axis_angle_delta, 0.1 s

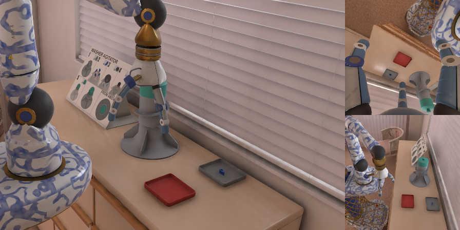R 269 -210 359, 0 0 -100, 0 100 0, 142, tips 0 -82 147, 71 41 147, -71 41 147. Base. Camera -245 -928 741, 59 71 -39, 78 -62 7

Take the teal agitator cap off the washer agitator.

position: 1.1 1.5 0.0; rotation: 0.00 0.00 -1.00 6.5; gripper: 14.1; thumb: 0.0 0.5 0.0; index: -0.5 -0.3 0.0; middle: 0.5 -0.3 0.0
base: 0.0 0.0 0.0
